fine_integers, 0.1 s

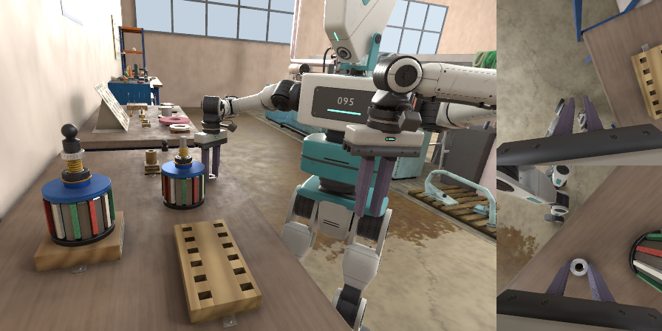R 266 -415 18, 0 0 -100, 100 -5 0, 41. L 476 154 157, 0 0 -100, 59 -80 0, 22. Base. Camera 1049 208 419, -81 -48 -33, -53 85 6
26612,-41500,1834,22716,21648,19,4132,47606,15391,15733,-29813,-9810,-12,2175,0,0,0

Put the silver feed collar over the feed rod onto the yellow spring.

26696,-41451,3834,22704,21655,40,3669,47603,15397,15738,-29805,-9813,-1,2175,-4,-2,3
